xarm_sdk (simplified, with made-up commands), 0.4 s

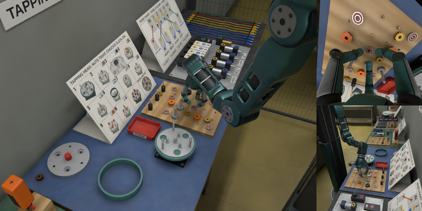R 424 -215 47, 0 0 -100, -23 97 0, 35, tips 0 -25 152, 22 13 153, -22 13 153. Base. Camera -31 573 846, 47 -56 -68, -77 -64 -1
arm.set_servo_cartesian([423.7, -215.1, 46.6, -180.0, -0.2, -166.6])
arm.set_gripper_position(199)
arm.move_thumb(0.0, -25.4, 152.4)
arm.move_index(22.2, 12.8, 152.7)
arm.move_middle(-22.2, 12.8, 152.7)
base.move(0.0, 0.0, 0.0)

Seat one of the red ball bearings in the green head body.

arm.set_servo_cartesian([422.8, -214.5, 43.6, -180.0, -0.3, -151.2])
arm.set_gripper_position(198)
arm.move_thumb(0.0, -26.2, 153.0)
arm.move_index(22.4, 13.0, 152.8)
arm.move_middle(-22.4, 13.1, 152.8)
base.move(0.1, 0.0, 0.0)
